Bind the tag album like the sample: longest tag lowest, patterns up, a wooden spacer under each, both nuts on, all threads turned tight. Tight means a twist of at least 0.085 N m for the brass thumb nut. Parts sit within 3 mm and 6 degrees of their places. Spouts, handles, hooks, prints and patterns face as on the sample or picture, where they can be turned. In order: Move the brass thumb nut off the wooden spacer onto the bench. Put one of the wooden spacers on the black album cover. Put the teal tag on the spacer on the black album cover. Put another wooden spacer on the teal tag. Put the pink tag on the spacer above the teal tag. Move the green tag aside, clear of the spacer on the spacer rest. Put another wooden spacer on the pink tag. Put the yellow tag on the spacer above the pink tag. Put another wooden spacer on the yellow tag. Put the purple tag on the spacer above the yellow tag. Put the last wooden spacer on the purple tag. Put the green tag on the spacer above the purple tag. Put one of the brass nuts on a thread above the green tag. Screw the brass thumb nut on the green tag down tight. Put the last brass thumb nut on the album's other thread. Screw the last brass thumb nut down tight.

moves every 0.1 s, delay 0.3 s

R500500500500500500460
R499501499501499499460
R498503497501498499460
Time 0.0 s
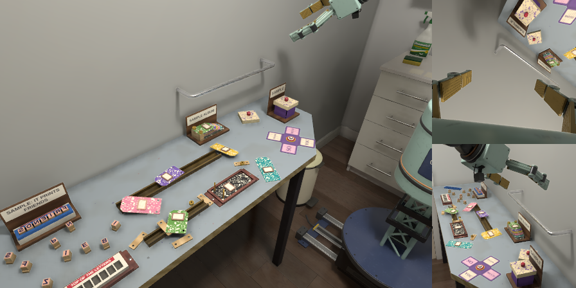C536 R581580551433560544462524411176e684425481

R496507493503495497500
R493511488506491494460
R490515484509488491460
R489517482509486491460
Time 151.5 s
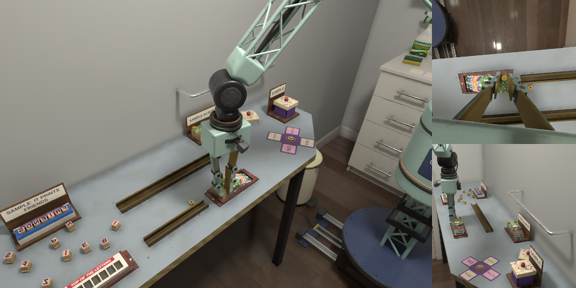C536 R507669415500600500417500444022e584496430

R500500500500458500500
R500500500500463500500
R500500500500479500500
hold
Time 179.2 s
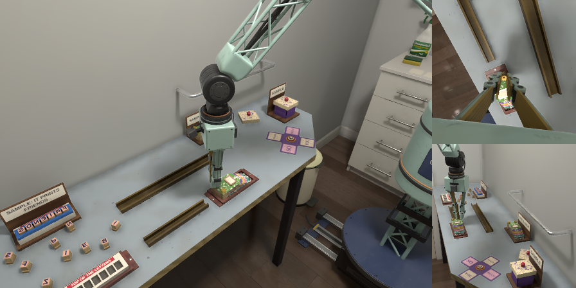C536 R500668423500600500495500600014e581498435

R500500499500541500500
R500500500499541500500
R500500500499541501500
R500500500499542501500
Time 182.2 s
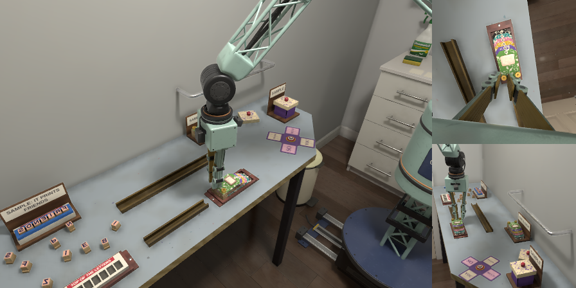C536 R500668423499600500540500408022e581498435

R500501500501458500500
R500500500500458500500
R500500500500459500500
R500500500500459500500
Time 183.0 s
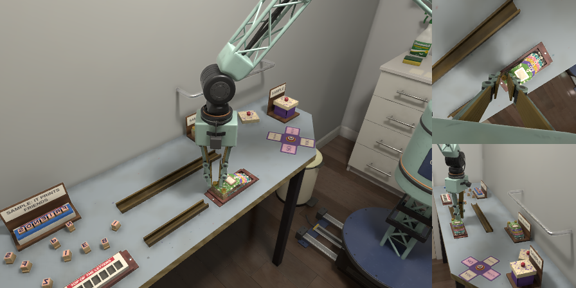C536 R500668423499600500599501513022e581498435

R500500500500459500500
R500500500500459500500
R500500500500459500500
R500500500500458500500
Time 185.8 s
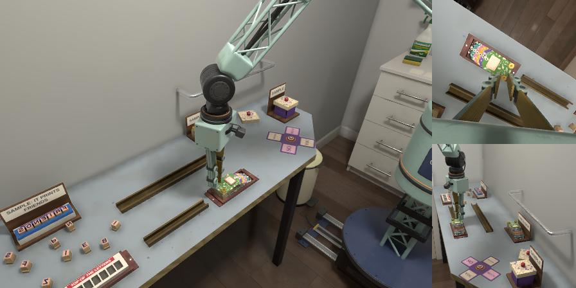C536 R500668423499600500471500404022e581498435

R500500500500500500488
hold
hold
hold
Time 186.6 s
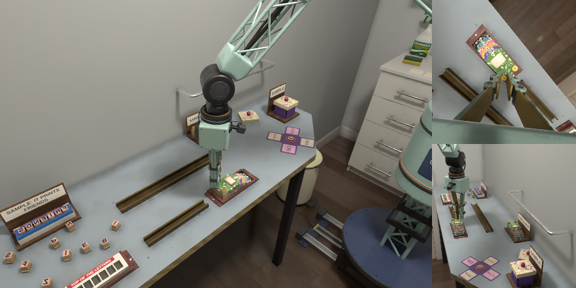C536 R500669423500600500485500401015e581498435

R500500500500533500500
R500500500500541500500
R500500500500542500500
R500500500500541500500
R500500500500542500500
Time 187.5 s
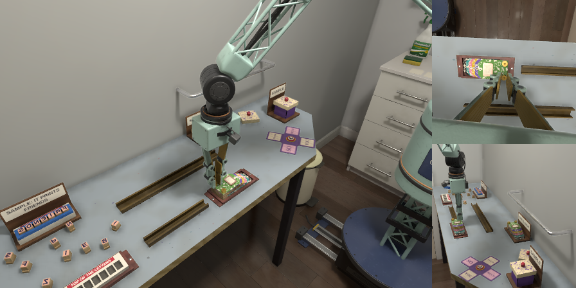C536 R500669423499600500415500447015e581498435

R500500500499542500500
R500500500499542500500
R500500499500542500500
R500500500500542500500
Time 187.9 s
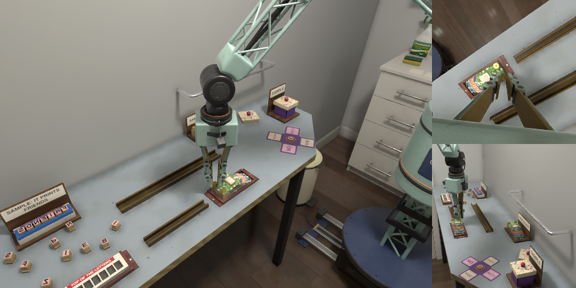C536 R500669423499600500400499504015e581498435

R500500500500542500500
R500500500499541500500
R500500500499541500500
R500500500500542500500
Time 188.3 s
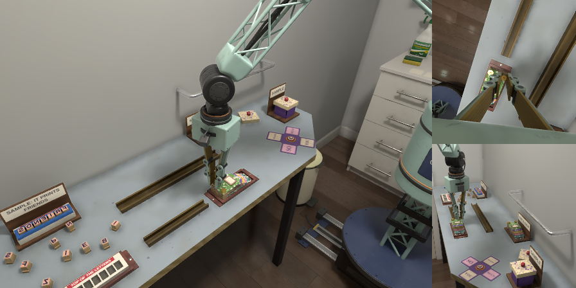C536 R500669423500600500426499567015e581499435

R500500500500542500500
R500500500500541501500
R500500500499541501500
R500500499499542500500
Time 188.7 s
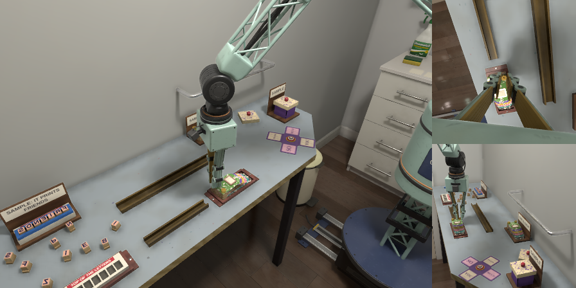C536 R500669423500600500479500598015e581499435

R500500500499542500500
R500500500500542500500
R501500500499541500500
R501500500499542500500
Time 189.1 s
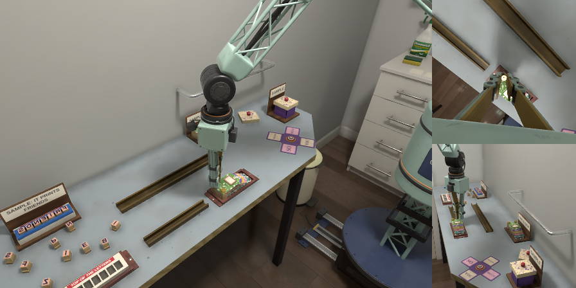C536 R500669423499600500539500592015e581499435

R500500500499542500500
R500500500500542500500
R500500500500541500500
R500500499499541501500
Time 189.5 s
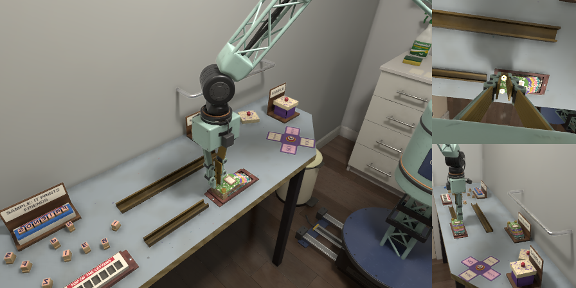C536 R500669423500600500580500560015e581498435

R500500500499542501500
R500500500500543500500
R500500501500544499500
R501500500500543500500
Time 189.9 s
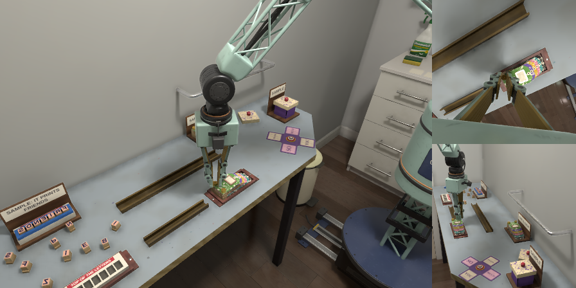C536 R500669423499600500600501497015e582498435

R501500500500543501500
R501500500500543500500
R501501500499543499500
R501501500499538499500
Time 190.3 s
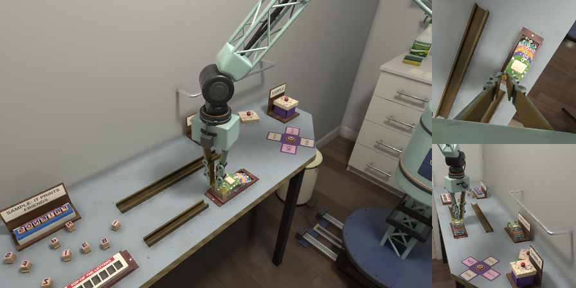C536 R500669423499600500579501439015e582498435

R501501500500523500500
hold
hold
R501501499500501500510
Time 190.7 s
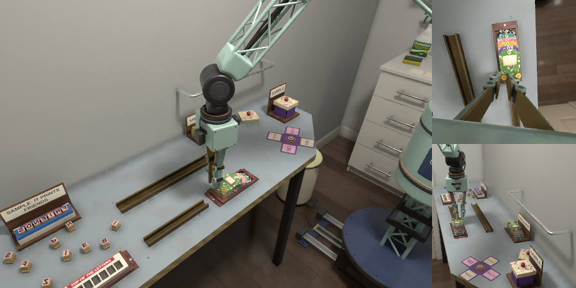C536 R500668423499600500536500407016e581498435

R501501499500501500506
R501500500
hold
R500500500500499500500
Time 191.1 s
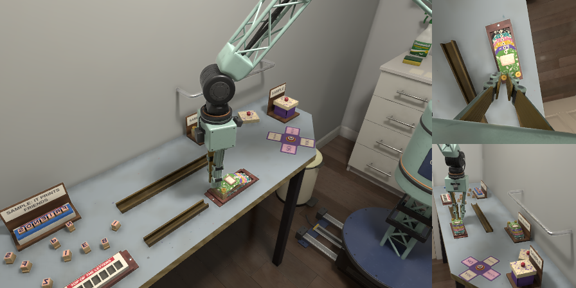C536 R500669423499600500533501406017e581498435

R500501500500487500500
R500500500500471500500
R500499500500460500500
R500500500500457500500
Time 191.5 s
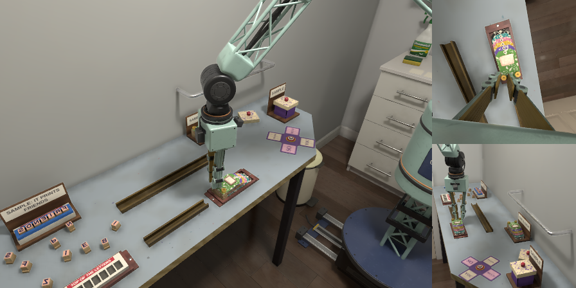C536 R500669423499600500534501406022e581498435

R500501500500458500500
R500500500500458500500
R500500500501457500500
R500500500501457500500
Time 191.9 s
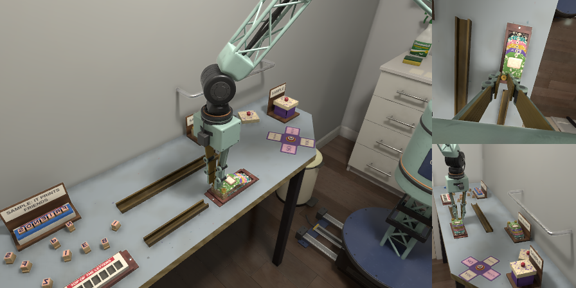C536 R500669423499600500575501434021e582498435

R500500500501458500500
R500500500500458500500
R500500500500458500500
R500500500500458500500
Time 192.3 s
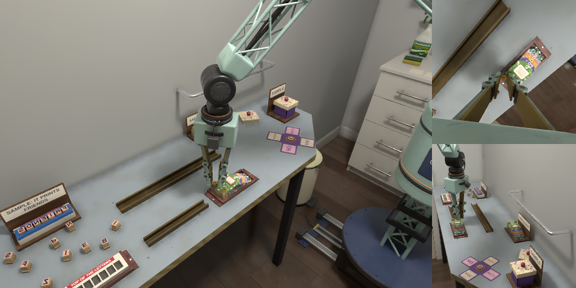C536 R500669423499600500600501490021e581498435

R500500500501457500500
R500500500501458500500
R500500500500458500500
R500500500500458500500
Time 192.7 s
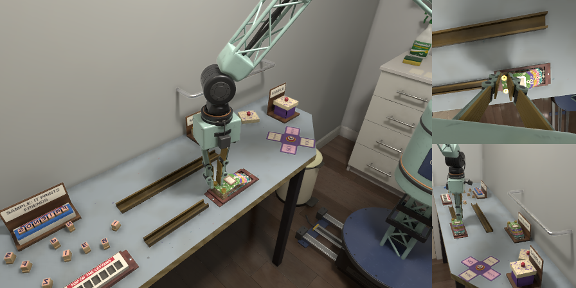C536 R500669423499600500583501556021e582498435

R500500500500457500500
R500500500501457500500
R500500500501458500500
R500500500501458500500
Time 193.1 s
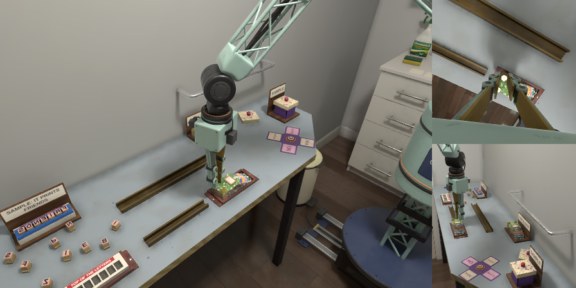C536 R500669423499600500534501594022e581498435

R500500500500458500500
R500500500500458500500
R500500500500458500500
R500500500501458500500
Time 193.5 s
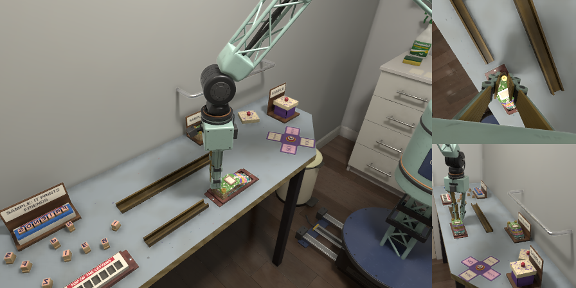C536 R500669423499600500472499596022e581498435

R500500500501458500500
R500500500500470500500
R500500500500487500500
hold
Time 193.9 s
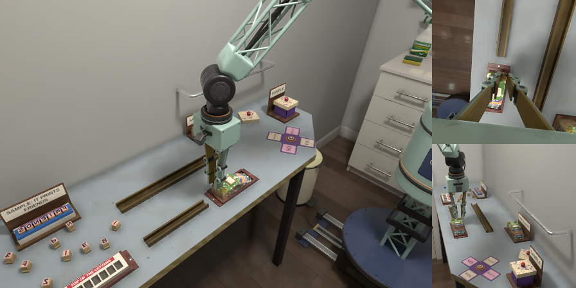C536 R500669423499600500421499562022e581498435

R500500500500500500488
R500500500
hold
hold
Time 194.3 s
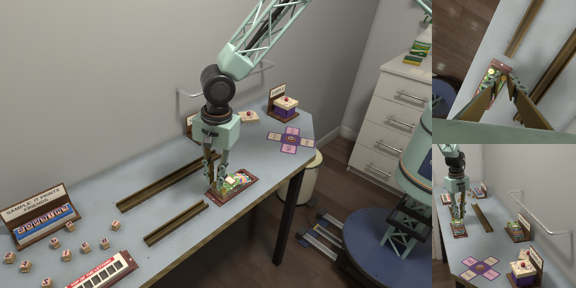C536 R500669423499600500411499545022e581498435

hold
hold
R500500500500511500500
R500500500500522500500
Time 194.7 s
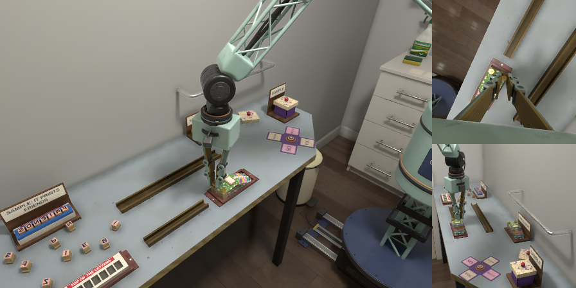C536 R500669423499600500411499545015e581498435

R501500500500528500500
R501500500500527500500
R501500500499520499500
R500500500500496500500
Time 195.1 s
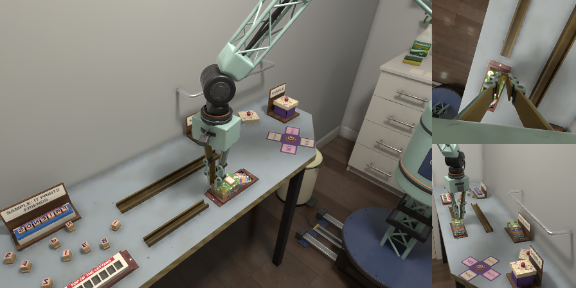C536 R500669423499600500421499562015e581498435

hold
hold
hold
hold
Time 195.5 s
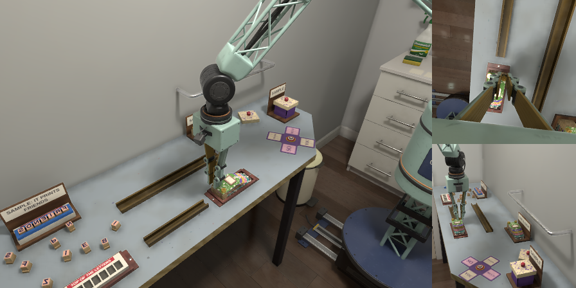C536 R500668423499600500428499569015e582498435

R500500500500515500500
R500500500500530500500
R500500500500533500500
R500500500500531500500
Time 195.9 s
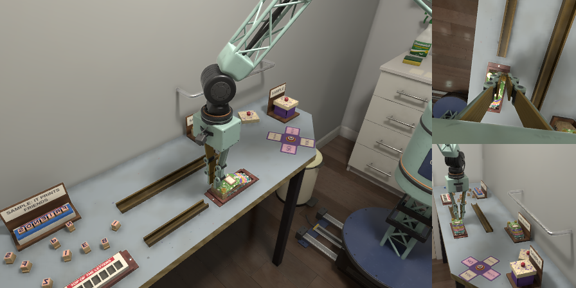C536 R500668423498600500434499575015e582498435

R501500500499525500500
R501500500499519500510
R501500500500511500506
hold
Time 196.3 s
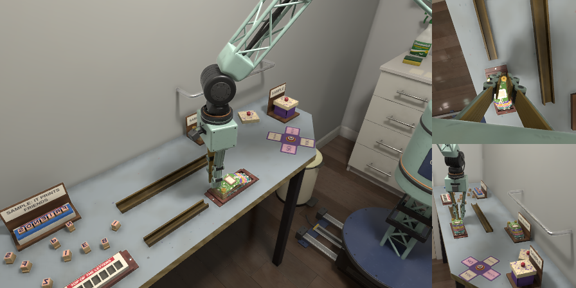C536 R500668423498600501467499594016e582498435

hold
hold
hold
R500496500
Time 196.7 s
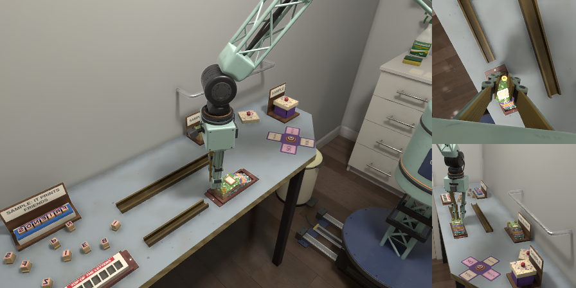C536 R500668423498600501480499598022e582498435

R500491500
R500481500
R502474500499500501500
R508468501499500504500
R515467503499500507500
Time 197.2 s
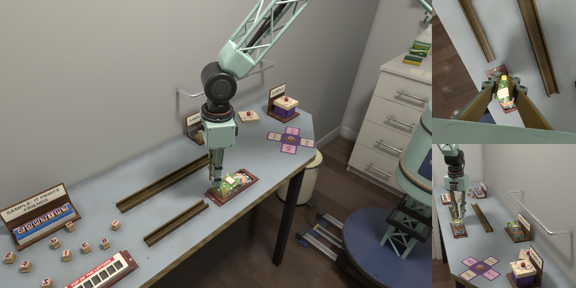C536 R500665423498600501480499598022e583495435

R522465503498500510500
R526463504498500513500
R528462505498500513500
R526466504498500512500
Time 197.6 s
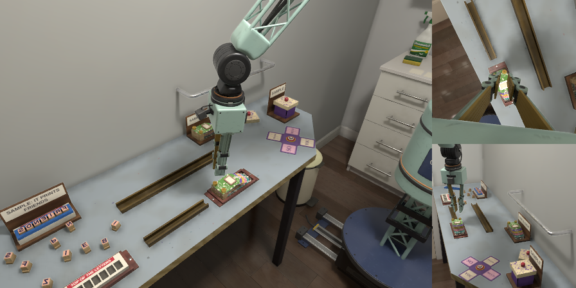C536 R506651424488599499480499598022e594480437

R518476503499500508500
R510487501499500503500
R503496500500500500500
hold
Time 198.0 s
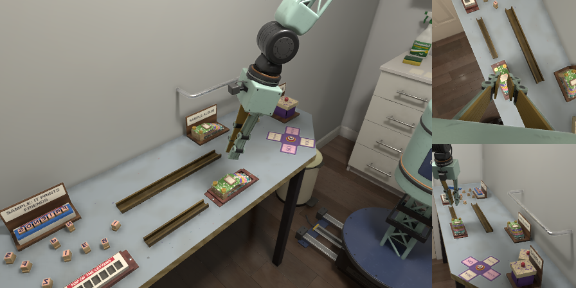C536 R516637426469595496480498598022e611462439

hold
hold
hold
hold
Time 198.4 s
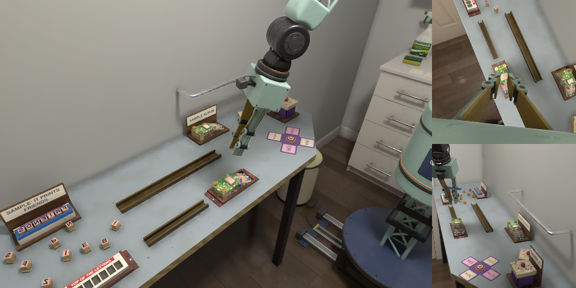C536 R517636426469595496480498598022e613460440

hold
hold
hold
hold
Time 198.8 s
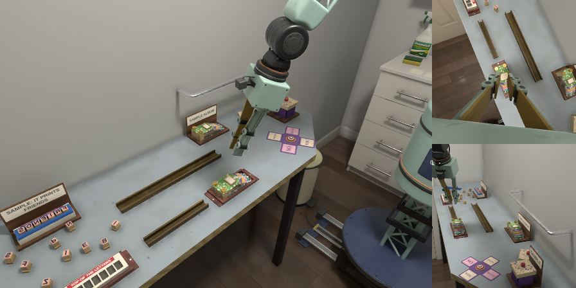C536 R517636426469595496480498598022e613461440

hold
hold
hold
hold
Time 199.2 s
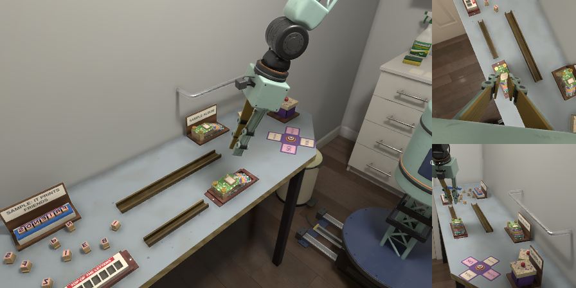C536 R517636426469595496480498598022e613461439

done
